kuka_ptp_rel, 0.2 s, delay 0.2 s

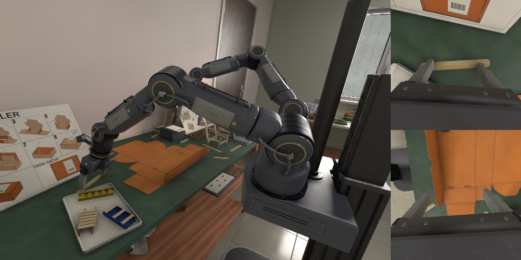R joints 5 42 30 86 -33 64 -54, 517 -86 208, 0 17 -99, 100 -1 0, 110. L joints 11 67 -5 55 -23 34 10, 698 324 16, 34 6 -94, 15 -99 0, 90. Torso joints 537. Base. Camera 67 736 461, 42 -85 -30, -88 -47 9

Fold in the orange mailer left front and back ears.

L: PTP_REL {A1 1.46, A2 -0.87, A3 2.67, A4 1.64, A5 -0.61, A6 -0.25, A7 -5.56}
L: GRIP(89.6)
